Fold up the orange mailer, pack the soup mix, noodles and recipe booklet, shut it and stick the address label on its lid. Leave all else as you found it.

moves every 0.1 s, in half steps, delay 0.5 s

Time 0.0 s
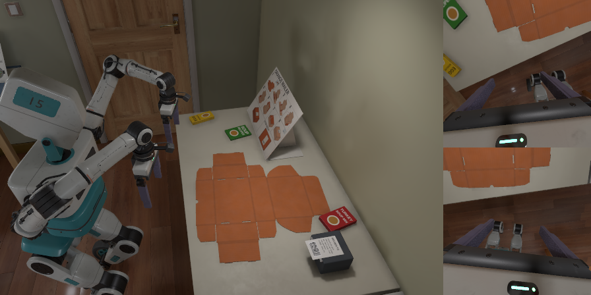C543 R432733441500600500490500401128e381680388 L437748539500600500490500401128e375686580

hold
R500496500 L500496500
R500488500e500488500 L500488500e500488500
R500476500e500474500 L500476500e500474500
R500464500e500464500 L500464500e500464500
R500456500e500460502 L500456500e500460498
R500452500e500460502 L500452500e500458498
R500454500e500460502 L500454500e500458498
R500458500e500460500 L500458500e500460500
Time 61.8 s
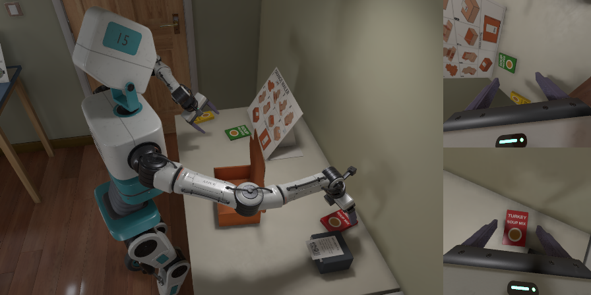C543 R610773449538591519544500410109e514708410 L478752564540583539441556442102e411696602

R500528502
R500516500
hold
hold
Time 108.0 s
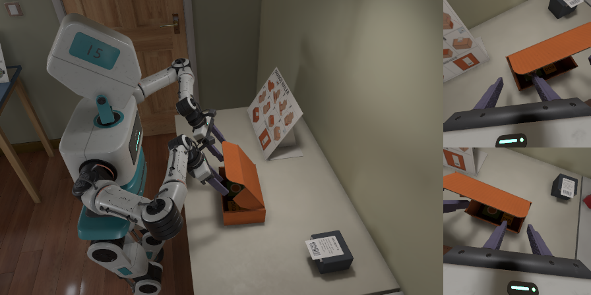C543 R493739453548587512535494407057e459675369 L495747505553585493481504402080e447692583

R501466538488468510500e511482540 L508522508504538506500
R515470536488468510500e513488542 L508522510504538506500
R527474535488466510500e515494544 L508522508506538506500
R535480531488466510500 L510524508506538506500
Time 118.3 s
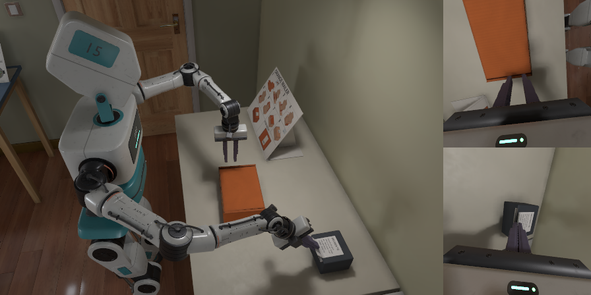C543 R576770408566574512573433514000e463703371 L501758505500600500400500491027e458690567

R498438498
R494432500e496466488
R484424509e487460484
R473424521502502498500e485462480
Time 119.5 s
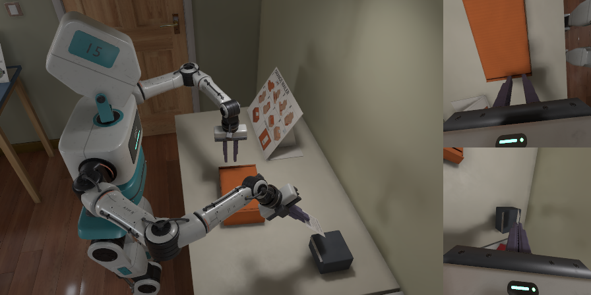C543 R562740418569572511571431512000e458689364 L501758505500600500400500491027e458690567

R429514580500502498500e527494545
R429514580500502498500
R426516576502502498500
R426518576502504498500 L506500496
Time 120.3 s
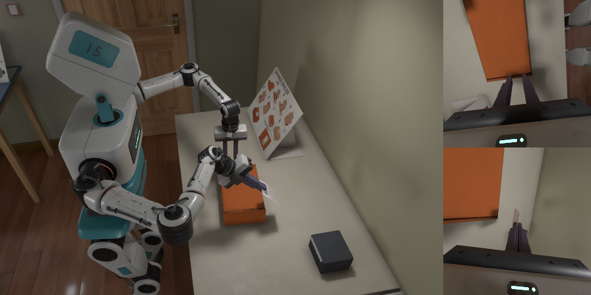C543 R530744454572569508568427508000e465688374 L501758505500600500400500491027e458690567

R477508521500500498500e505504526 L523500481
Le500498496
L502498498
hold
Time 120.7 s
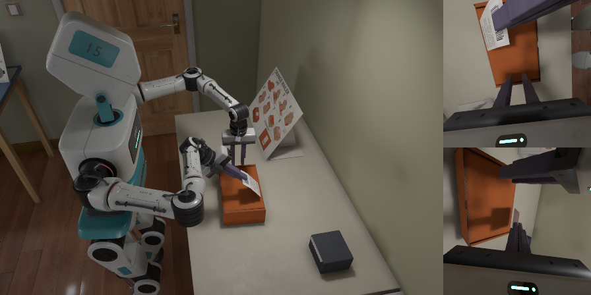C543 R514748470573567507567426507000e472691389 L510758498499600500400499491027e462690558

hold
R500500500
R500510498
R500528496
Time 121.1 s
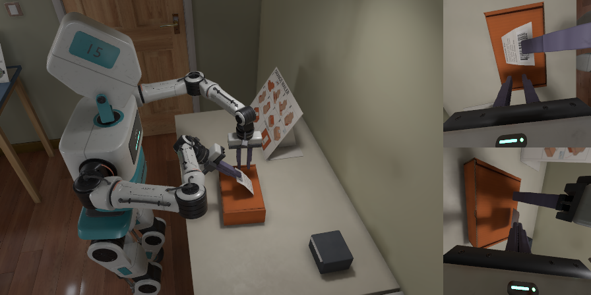C543 R510749474574566507566425506000e473691396 L515758494500600500400500491027e465690550

R498540496
R490538496
R484534499
R482530499
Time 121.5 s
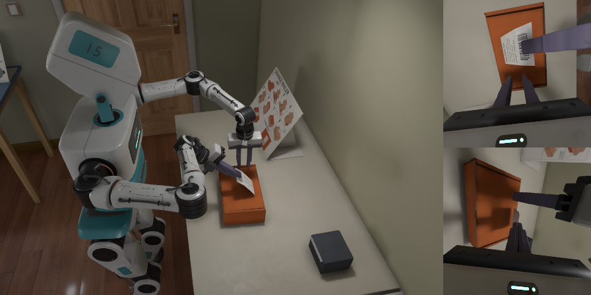C543 R510750474574567507566425506000e473691396 L515758494500600500400500491027e465690550

R482530499
R484530499
R486528498
R488528498
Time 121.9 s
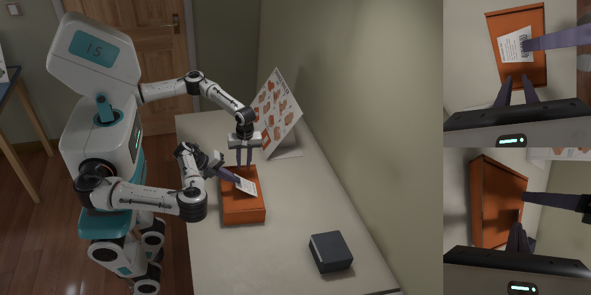C543 R508758473574567507566426506000e473695396 L515758494500600500400500491027e465690550

R492522498 L501506478
L506516440
R498502500 L509526418
L509530418
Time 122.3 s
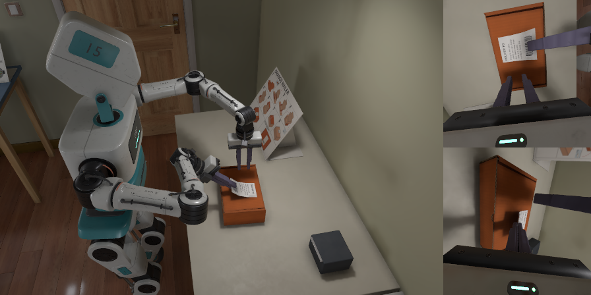C543 R505764473574567507566425506000e473700398 L515758494500600500400500491027e465690550

L508536440
L503548470e503518468
L500546492
L498528500
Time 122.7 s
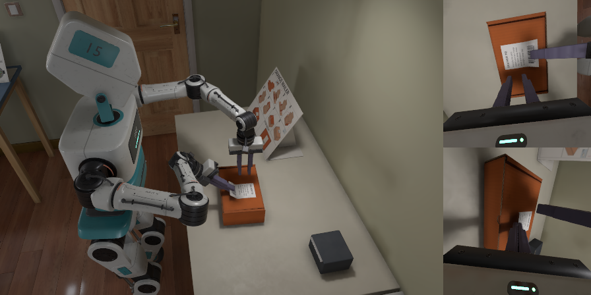C543 R503768472574566507566425506000e473703398 L516761485500600500400500491027e466691545

L498512500
L498512502
hold
hold
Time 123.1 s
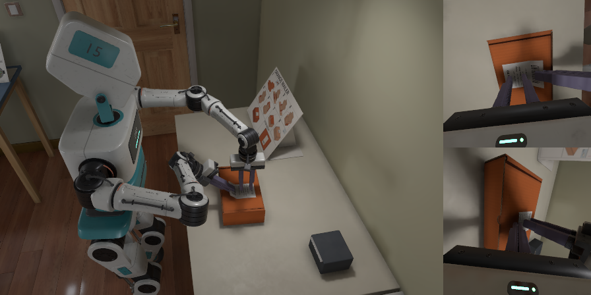C543 R503768472574567507566425506000e473703398 L517770475500600500400500491027e468696531

R500498500500498502526
hold
hold
hold
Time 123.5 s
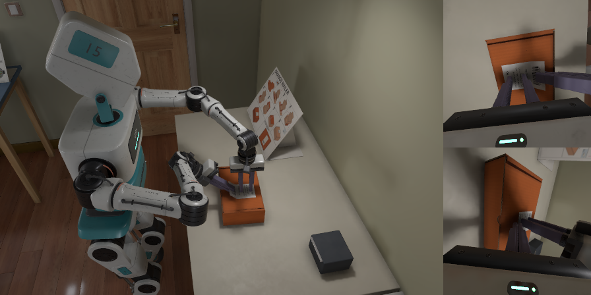C543 R503768472574567507566425506000e473703398 L517771475501600500400501491027e468697531

R498500500
R494502500500500500500
R490498498
R484486499
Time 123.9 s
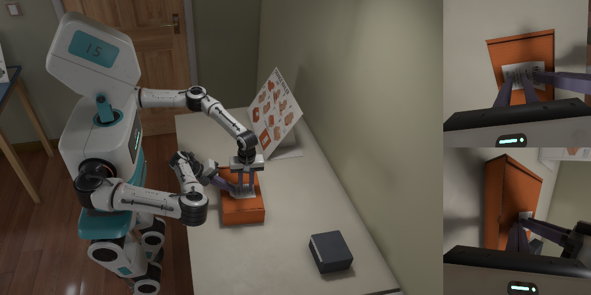C543 R503768472574567507567426507000e473703398 L517771475501600500400501491027e468697532

R478470495
R474464491
R469454483e500472492 L498504500
R463440475e499464484 L498490500
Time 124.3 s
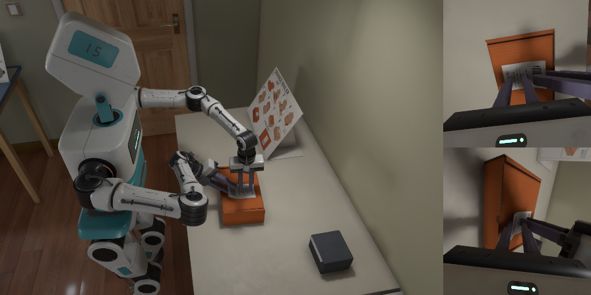C543 R503767472574566507566425506026e473703398 L517771475501600500400501491027e468697532

R459432467 L486482498
R457430465e495456478 L464484495
R467446475e496452488 L452500496
R486476488e498474498 L460516497
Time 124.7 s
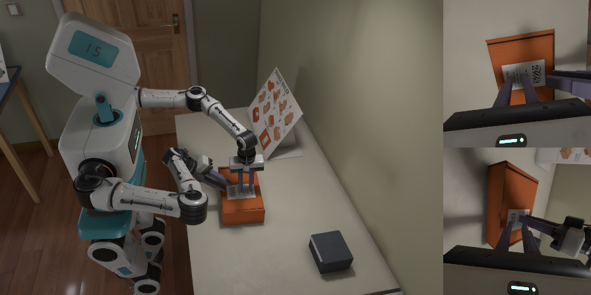C543 R497761471574567507566426507026e473700398 L517771475501600500400501491027e468697532

Re500494502 L474522501
L486520500
L494514502
hold
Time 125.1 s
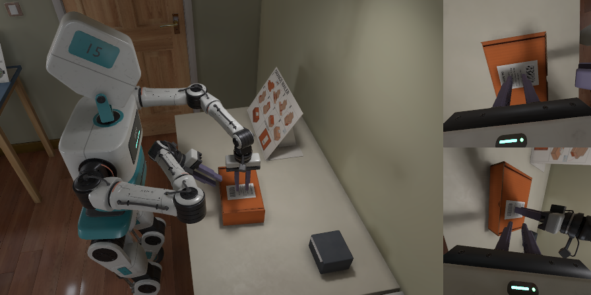C543 R489748465574567507566426506026e473692393 L513769474500600500400500491027e468695534

hold
L496470506
L497432516
L497424544
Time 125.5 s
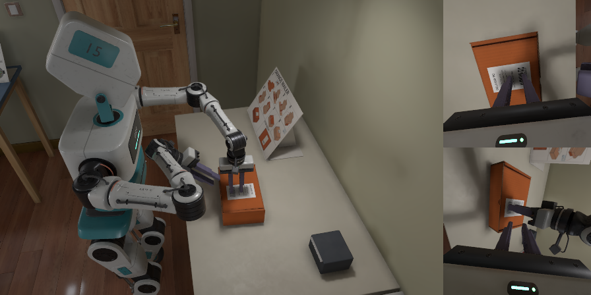C543 R487744463574567507566426506026e472688393 L507771474502600500400501491028e467696538

L492442574
L491456592e479472583
L491464592e476478577
L494478556e483490547
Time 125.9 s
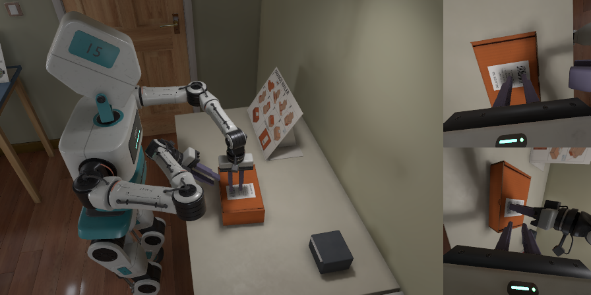C543 R487745463574567507567426506026e472689393 L507767475501600500400501491027e467695538

L499492516e494492512
Le500496498
hold
hold
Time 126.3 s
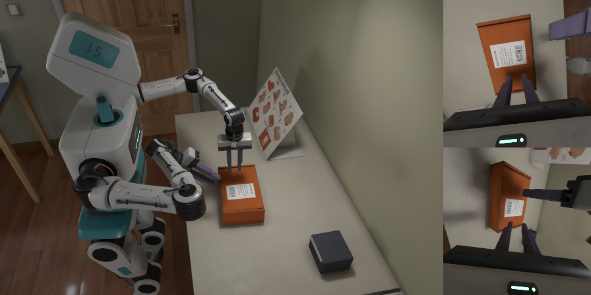C543 R487745463574567507567426506026e472689393 L505755492501600500400501491027e464688552

hold
hold
hold
hold
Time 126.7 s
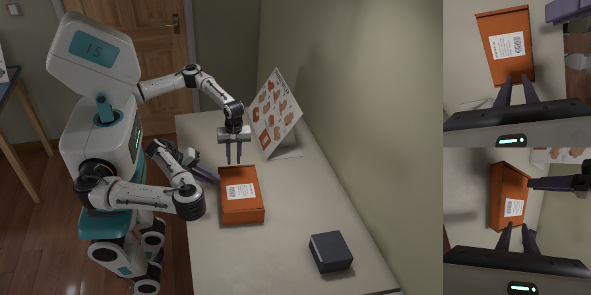C543 R487744463574567507567426506026e472688393 L504753496500600500400500491027e462686558

hold
hold
hold
hold
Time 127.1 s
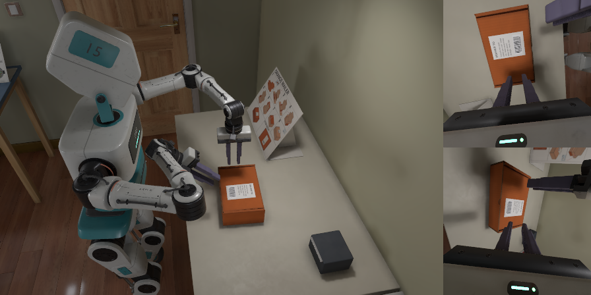C543 R487745463574567507567426506026e472688393 L504753496500600500400500491027e462687558

hold
hold
hold
hold
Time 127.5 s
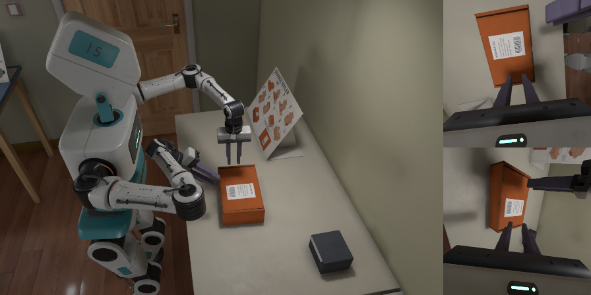C543 R487745463574567507567426506026e472688393 L504753496500600500400500491027e462687558

done
